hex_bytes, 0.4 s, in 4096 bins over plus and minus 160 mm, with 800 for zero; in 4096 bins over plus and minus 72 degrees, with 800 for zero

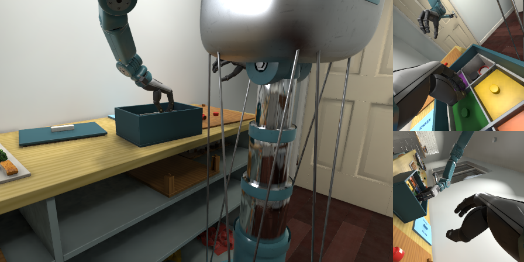R 100 49 1104, -77 60 20, -62 -64 -45, 47, tips 15 16 124, 24 78 125, 7 78 125. L -117 190 951, 11 99 9, -76 14 -64, 4, tips 15 -37 123, 24 -57 125, 6 -57 124. Base. Camera 1068, 1 27 96, 100 -2 0

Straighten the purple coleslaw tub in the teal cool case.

8008008008008008008178008008008008008008008008007A670178F7AB7FD807BD380086780E7FF7A68077FD7A580E800800800
